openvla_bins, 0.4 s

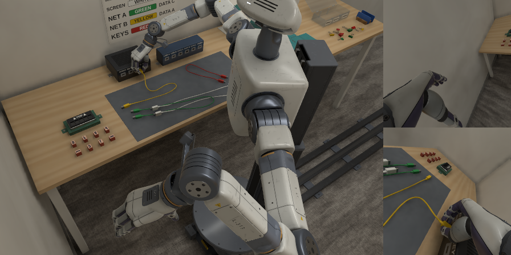R -258 -290 1637, -8 69 72, -79 40 -47, 9, tips 15 35 124, 24 59 125, 7 58 125, -10 43 56, -22 42 51. L -96 199 710, -4 66 75, 100 -1 7, 96, tips 15 12 123, 21 -106 124, 4 -106 125, -13 -107 122, -28 -104 102. Base. Camera 1097, 4 -66 -75

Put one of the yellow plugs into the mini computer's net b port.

127 127 129 128 128 128 0 128 132 126 127 125 127 128 126 126 128 128 128 128 128 128 128 128 128 128 128 128 255 128 128 128 128 128 128 128 128 128 128 128 128 128 128 128 128 128 128
